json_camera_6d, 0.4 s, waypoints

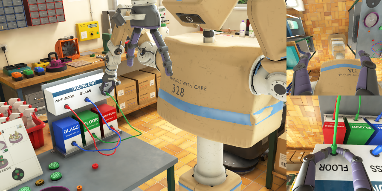R -209 -16 1737, -22 75 62, -75 28 -60, 7, tips 0 -13 145, 0 11 145. L 12 -75 765, 7 93 35, -65 -22 73, 126, tips 0 75 146, 0 -74 147. Base. Camera 1660, -7 -93 -35
{"right": {"position": [-0.209, -0.016, 1.737], "rotation": [0.626, 0.595, -0.504, -0.748, 0.276, -0.604], "gripper": 0.007, "thumb": [0.000, -0.013, 0.145], "index": [0.000, 0.011, 0.145]}, "left": {"position": [0.012, -0.075, 0.765], "rotation": [-0.760, 0.278, -0.588, -0.646, -0.222, 0.730], "gripper": 0.126, "thumb": [0.000, 0.075, 0.146], "index": [0.000, -0.074, 0.147]}, "base": [0.000, 0.000, 0.000]}

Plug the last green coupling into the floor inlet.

{"right": {"position": [-0.209, -0.016, 1.736], "rotation": [0.616, 0.601, -0.509, -0.758, 0.275, -0.591], "gripper": 0.018, "thumb": [0.000, -0.020, 0.145], "index": [0.000, 0.019, 0.146]}, "left": {"position": [0.012, -0.075, 0.765], "rotation": [-0.760, 0.277, -0.588, -0.647, -0.224, 0.729], "gripper": 0.126, "thumb": [0.000, 0.075, 0.146], "index": [0.000, -0.074, 0.147]}, "base": [0.000, 0.000, 0.000]}
